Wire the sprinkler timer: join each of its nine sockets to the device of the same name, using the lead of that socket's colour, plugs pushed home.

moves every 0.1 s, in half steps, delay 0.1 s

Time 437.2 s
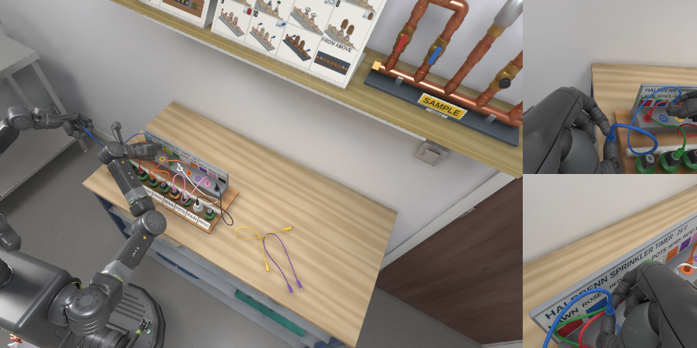C555 R407766460493575566600500510002t518534606i519557608m506545563r490542556l478542551e424759363 L351746454565572477467500406001t516465606i518443609m507455563r490457556l478458551e260749395

R501520497 L501510497
hold
hold
hold
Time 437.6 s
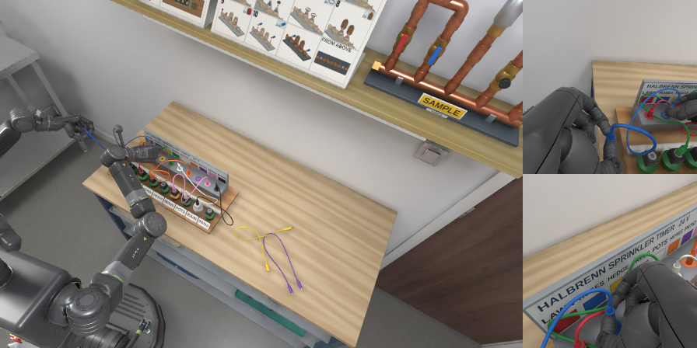C555 R407770460494575566600500510002t518534606i519557608m506545563r490542556l478542551e424761362 L351748454565572477467500406001t516465606i518443609m507455563r490457556l478458551e260750395

hold
R501504497501500497500 Lt502495497
R504508499501500496500
R504510499501500496500
R501508497
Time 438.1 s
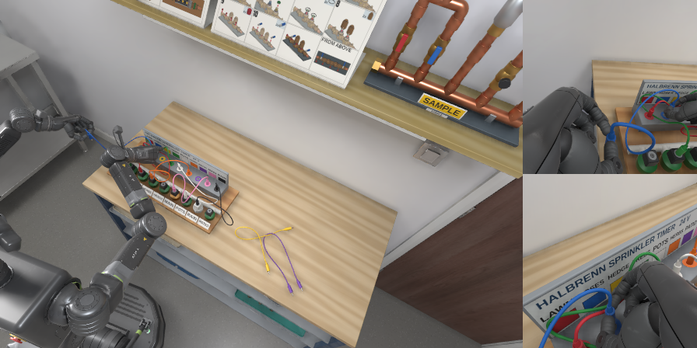C555 R407771460495575566599498510002t518534606i519557608m506545563r490542556l478542551e424761362 L351748454565572477467500406002t517465606i518443609m507455563r490457556l478458551e260750395

R501508497499500498500
R501506497
R501504497502500499500
R501504496
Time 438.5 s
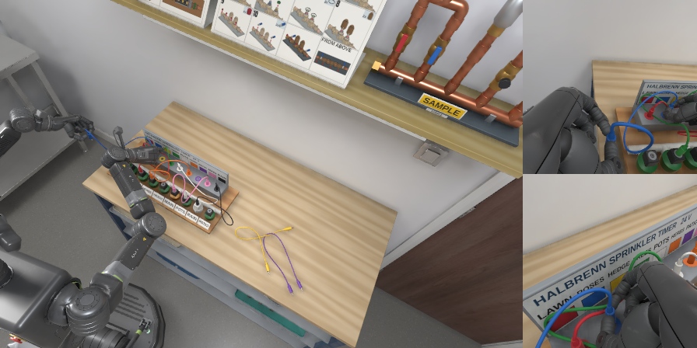C555 R407773460496576565599497510002t518534606i519557608m506545563r490542556l478542551e424762362 L351748454565572477467500406002t517465606i518443609m507455563r490457556l478458551e260750395

hold
hold
hold
R501506497
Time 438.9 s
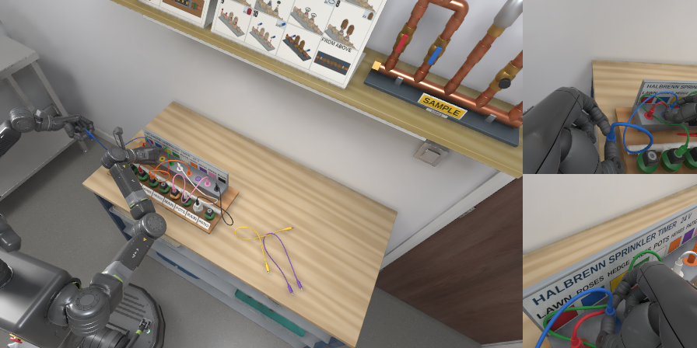C555 R407773460496576565599497510002t518534606i519557608m506545563r490542556l478542551e424762362 L351748454565572477467500406002t517465606i518443609m507455563r490457556l478458551e260750395

R501512497504500499500
R501516496
R501520496
R501524497 L501498497
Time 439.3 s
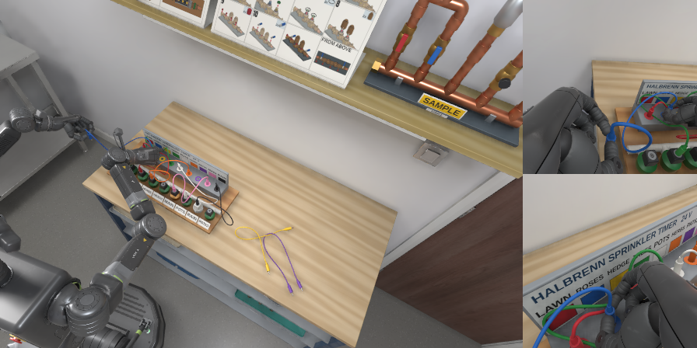C555 R407774460496575566599497510002t519534606i519557608m506545563r490542556l478542551e424763362 L351748454565572477467500406002t517465606i518443609m507455563r490457556l478458551e260750395

R499522498
R499522496
R498522494
hold
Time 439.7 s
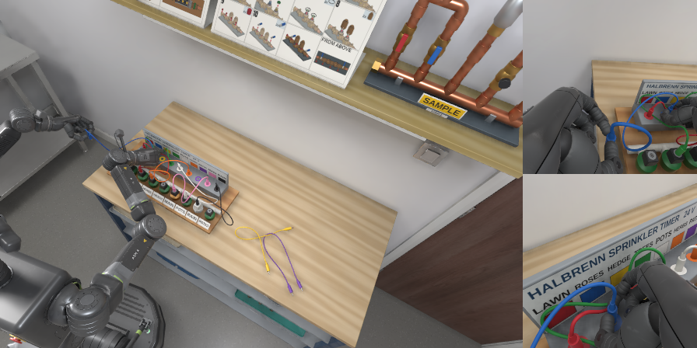C555 R407776460495575566599497511000t520535605i519556607m506545563r490542556l478542551e424764361 L351748454565572477467500406002t517465606i518443609m507455563r490457556l478458551e260750395

hold
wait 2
R503506495t499510496i502489494m500500501r500501500
R503498497500500500500t499505499i501495498m500499505r500500502l500500501
R501492497503500501500t498499501i500503500m500498508r500498506l501498505
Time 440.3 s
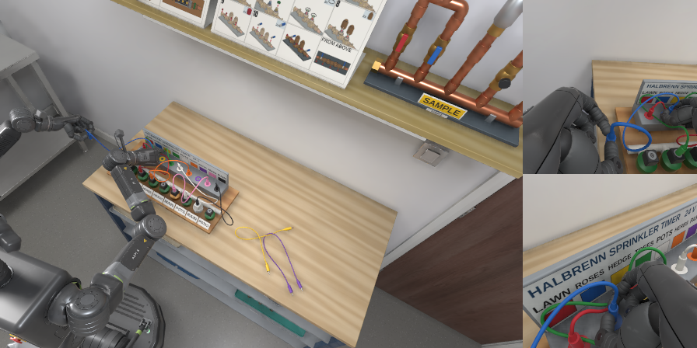C555 R407776460495575565599497511000t520535605i519556607m506545563r490542556l478542551e424764361 L351748454565572477467500406002t517465606i518443609m507455563r490457556l478458551e260750395

R501486496t498497501i499505500m500500507r500499505l501498507
R500478494503502503500t498497501i499505500m500500506
R500472494t499498501i499504500m500500505r500500502l500499504
R498474494503502503500m500500502r500500502l500500502
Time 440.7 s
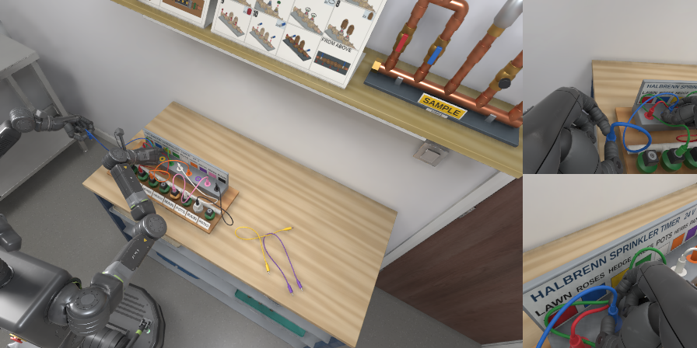C555 R407774460494576565599498511004t518533606i518560607m507544571r490541562l479540558e424763362 L351748454565572477467500406002t517465606i518443609m507455563r490457556l478458551e260750394

R498480494i499500500m500500501r500500502l500500501
R499488496501500502500i500499500r500500502
hold
hold
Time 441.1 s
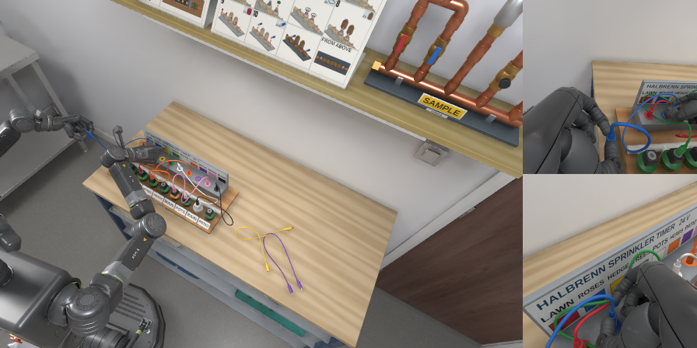C555 R407771460493575566599500510006t517532607i518562608m507543574r490541564l478539559e424762362 L351748454565572477467500406002t517465606i518443609m507455563r490457556l478458551e260750394

Rr500499501
hold
Rt500505499i500495500
R504498494500502500500e504494501
Rt500504500
Ri500498500
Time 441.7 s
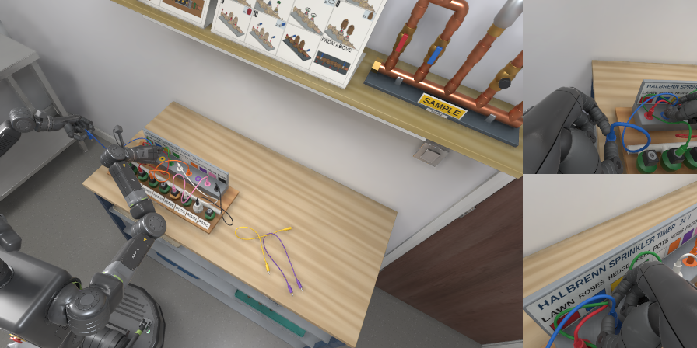C555 R407771460493575566600500510000t517535606i518558608m507543574r490540566l478539559e424762362 L351748454565572477467500406002t517465606i518443609m507455563r490457556l478458551e260750394

R501502497t500499500i500499500
R501506497t501507494i502490494m500500499r500501499l501500499
R499512498t500499500i500499500m500500501r500501500l501500500
R500514500t501503499i501496499m500500499r500500499l500500499
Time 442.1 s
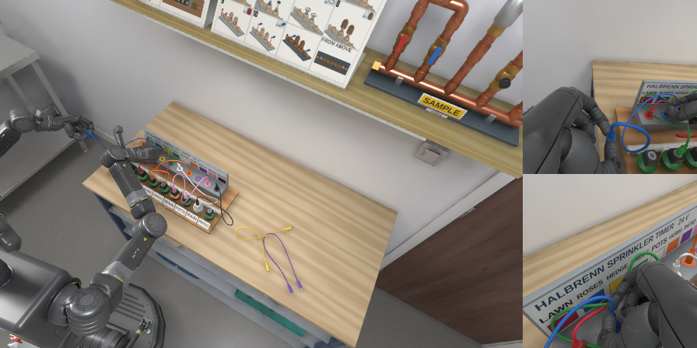C555 R407771459494575566600500509000t517537606i519556607m507543574r490540566l479539559e425762362 L351748454565572477467500406002t517465606i518443609m507455563r490457556l478458551e260750394

R500520500t501507497i501493497m500500497r500500497l500500498
R502526499t501509496i502491495
R504534499m500500497r500500497l501501497
R506538498t500510496m500500497r500500497
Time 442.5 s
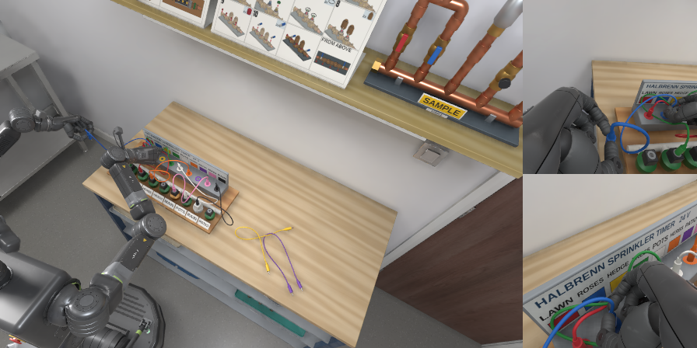C555 R407772460494574567600500510000t519536605i519555606m507543571r490540563l479539557e424762362 L351748454565572477467500406002t517465606i518443609m507455563r490457556l478458551e260750395

R506538498t499511495i500490495m500500497l501501498
Rm500500497r500500497l500500498
Rt499512495i501489495m500500497l500500498
Rm500500497r500501497l500500498
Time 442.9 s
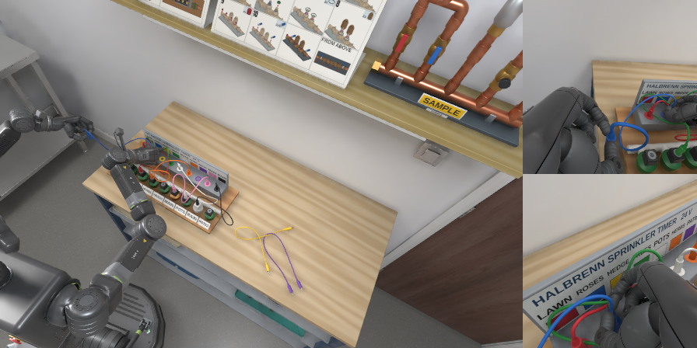C555 R407773460494574567600499510000t521537605i520555606m507543568r490540560l479540555e424763362 L351748454565572477467500406002t517465606i518443609m507455563r490457556l478458551e260750395

Rt499513494i502488495m500500497l500501498
R500528494i502489495
R501514496498500501500t498508497i501494498m500500501r500500501l500500501
R502500499500500500500t497497500i499504501m500500506r500499504l500500503
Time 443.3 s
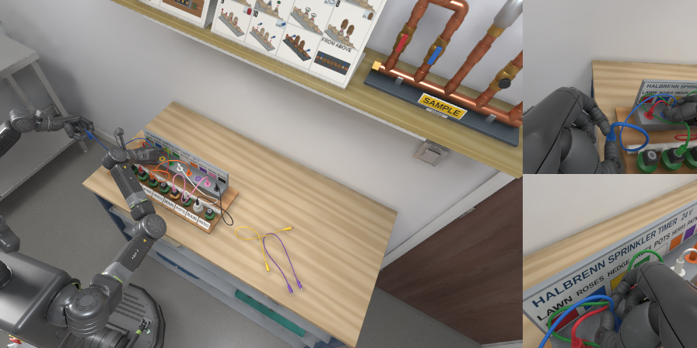C555 R407773460494574567600499510000t521537605i520555605m507543564r490541557l478541552e424763362 L351748454565572477467500406002t517465606i518443609m507455563r490457556l478458551e260750395

R503496497t496490502i497511502m500498508l500499504 L506496498500496500500
R503494491503502501500t497489502i498513502m500499507r500500507 L513492494500490500500
R504490482t497489503m499501505r500500505 L522490491502482499500
R504482473t499496500i499503500r500501503l500500502 L530490488502476499500
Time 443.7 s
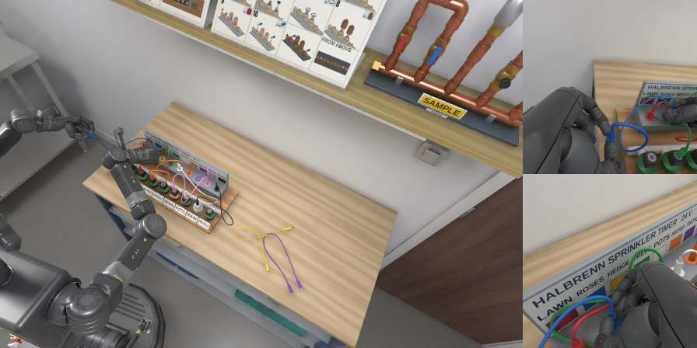C555 R407773460494574567600499509008t518530606i518564607m507542572r490540562l478540556e425763362 L352748454566572479470500405002t517465606i518443609m507455563r490457556l478458551e260750395

R505470465r500500501 L535488486503470501500e511490509
R505458463t500501499r500500501e522492497 L542488486503466501500e520488515
R505438465t500501500l501500501e520478502 L544486487502464499500
R504422467500498500500l501499502e515468508 L546488487502462499500
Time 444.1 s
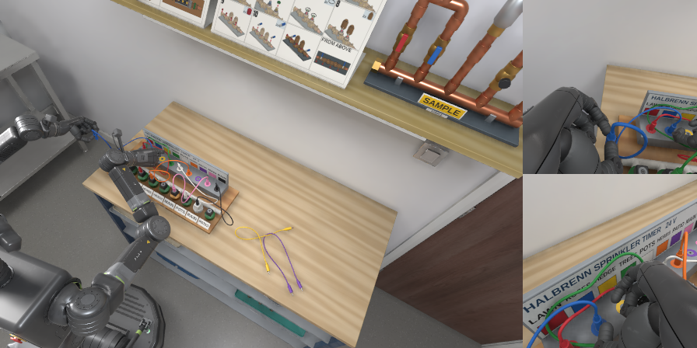C555 R408768454494574567600500509014t517526606i517568608m506543574r490540566l478540558e428764360 L359746453569572494490501401002t517466606i518443609m507455563r490457556l478458551e262748396

R503416472500494500500l500499501e513466508 L544488487500462500500
R504424473500488500500l500499501e518470504 L544488487500462500500
R503440470500480500500e530482494 L544486487503462501500
R503458463502472499500e547488484 L544490486503464501500
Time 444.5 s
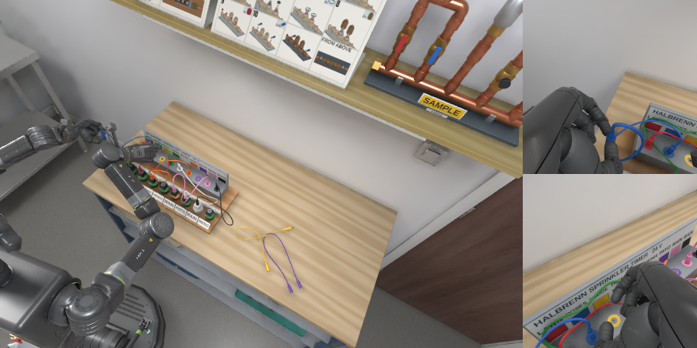C555 R408752448491574567599500513014t517527606i517568608m506543574r490540566l478539559e432757361 L368744451568572513517502401002t517466606i518443609m507455563r490457556l478458551e272747401

R503476453502466499500e564496470 L539504483503468501500
R503488444501462502500e568510463 L528520482501474502500
R501496441501460502500e560522457 L515540480500482500500
R502498442501460502500e555526455 L504558482500490500500t500494498i501506496
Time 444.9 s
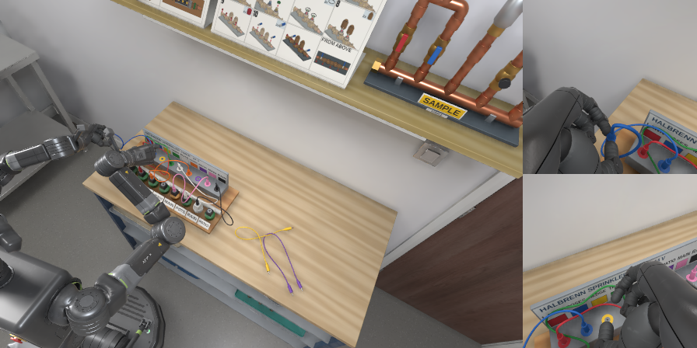C555 R408746439476573564593499536014t517527606i517568608m506543574r490540566l478539560e444757356 L375745449563572529539504408002t517466606i518443609m507455563r490457556l478458551e284746404

R500496443501460502500e552522453 L498568486
R500498441501460502500 L497570491
R502496442501460502500 L498558494
R503496444500462500500 L501542496500500500500
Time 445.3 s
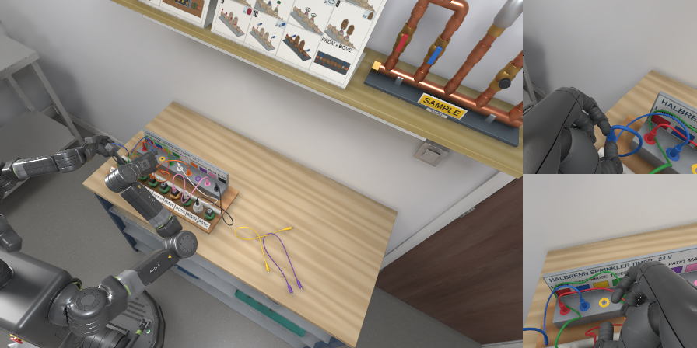C555 R408746427458572555580500561014t517527606i517568608m506543574r490540566l478539560e455762346 L376758447561572532543504410002t517465606i518443608m507455563r490457556l478458551e284753403

R502496449500466500500 L499530498
R500496456501470502500 L499518498
R500498468501478502500 L497506499
R499498479500486500500 L499502498
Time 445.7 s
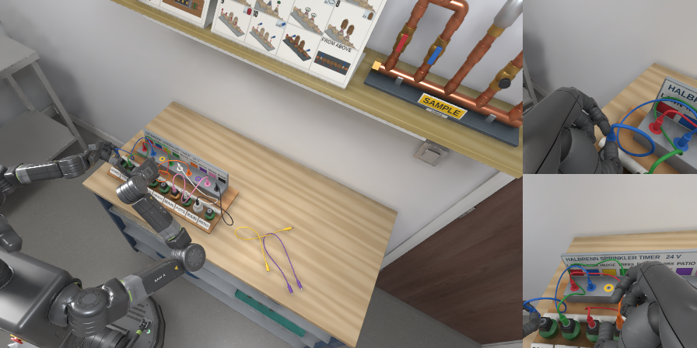C555 R407745416446572543562500578014t517527606i517568608m506543574r490540566l478539560e462765337 L376765446561572532543504410002t517465606i518443608m507455563r490457556l478458551e283757401

R498498488500492500500
hold
hold
hold
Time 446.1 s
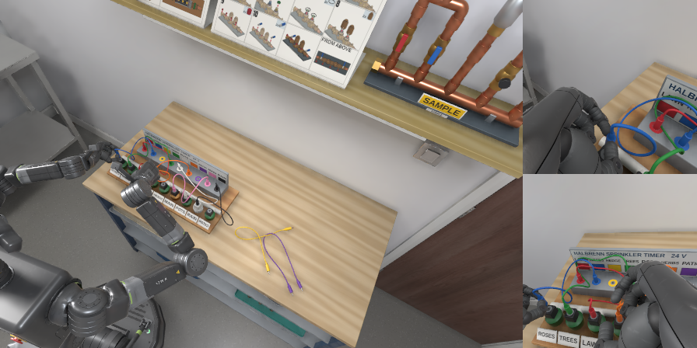C555 R407745413443572540557500582014t517527606i517568608m506543574r490540566l478539560e464765335 L376766446561572532543504410002t517465606i518443608m507455563r490457556l478458551e283758401

hold
hold
R498498501 L497496499
hold
R497498499 L498498501
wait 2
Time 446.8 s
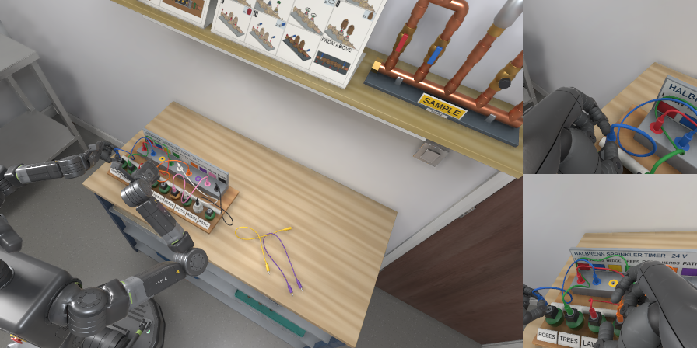C555 R407745413443572540557500582014t517527606i517568608m506543574r490540566l478539560e463765335 L376766447561572532543503410002t517465606i518443608m507455563r490457556l478458551e283757401

hold
L499500496497500499500
L499504496
L497506497497498499500
L497506499
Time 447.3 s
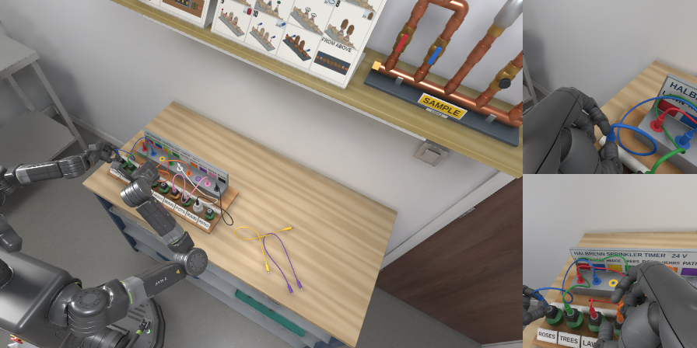C555 R407745413443572540557500582014t517527606i517568608m506543574r490540566l478539560e463765335 L376767446562572531543502410002t517465606i518443608m507455563r490457556l478458551e282758401

L499504498499500498500
L501504497
L499504498
hold
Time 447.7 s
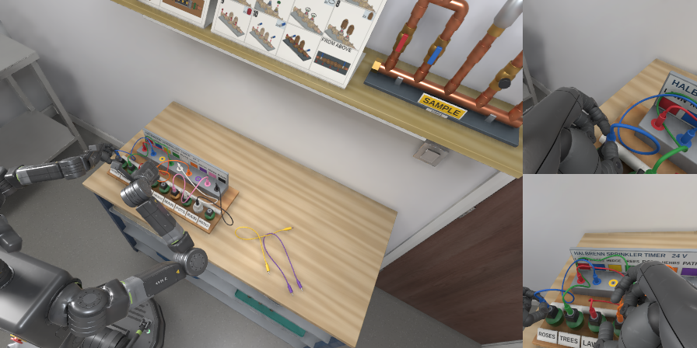C555 R407745413443572540557500582014t517527606i517568608m506543574r490540566l478539560e463765335 L376768446562572531543501410002t517465606i518443608m507455563r490457556l478458551e282759401

hold
L499500498
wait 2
L499506498498500501500t501491496i502509495
L499512498496500499500t501490495i502510494e498498501
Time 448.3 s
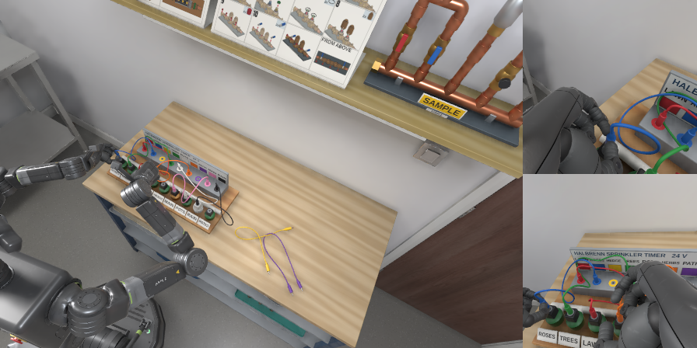C555 R407745413443572540557500582014t517527606i517568608m506543574r490540566l478539560e463765335 L375768446562572531543501410002t517465606i518443608m507455563r490457556l478458551e282759401

L499514498t501489494i502511494
L502514499t502487493i503512493
L502514499t502484491i503513492
L504514499t502483490i503515491
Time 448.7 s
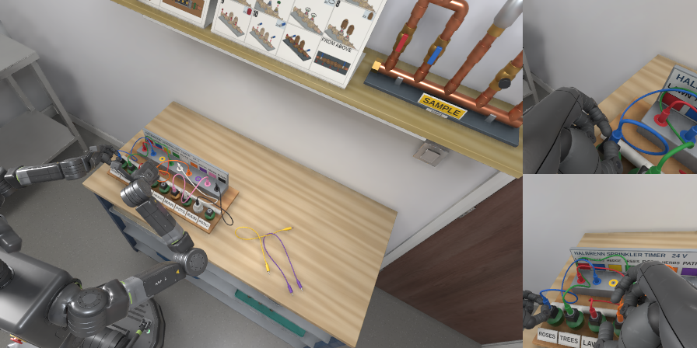C555 R407745413443572540557500582014t517527606i517568608m506543574r490540566l478539560e463765335 L375771446562572530544499410001t517465606i519444607m507455563r490457556l478458551e281759400

L506512500t503481488i504517489
L506512500t503479486i504518487
Li504519487
hold
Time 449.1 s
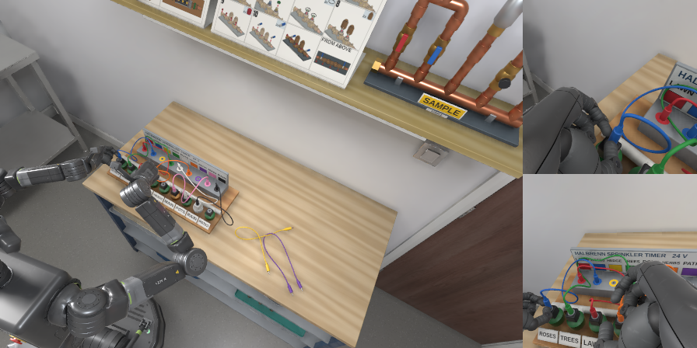C555 R407745413443572540557500582014t517527606i517568608m506543574r490540566l478539560e463765335 L375773446563572530543500410001t517465606i519444607m507455563r490457556l478458551e281760400

hold
L502504499t502489494i502510494
L499500498t500501500i500501500
L499494498i500499500
L502486499t500502500i500498500
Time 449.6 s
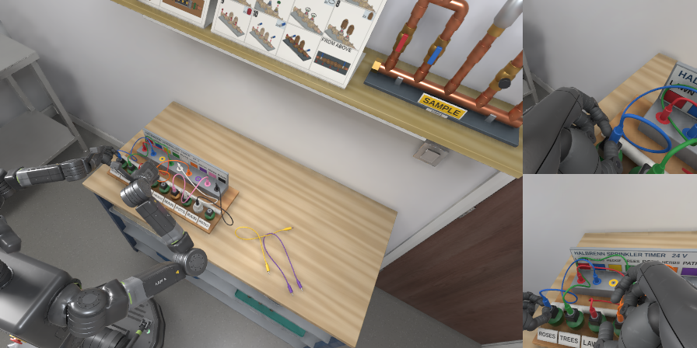C555 R407745413443572539557500582014t517527606i517568608m506543574r490540566l478539560e463765335 L375773446562572529543499410001t517465606i519444607m507455563r490457556l478458551e281760400

L504474499t500503500i500497500
L503468497
L503470497t500501500i499497500m500500501r500500501l500500501
L503478497501500502500t500499500m500501505r500500503l501502503
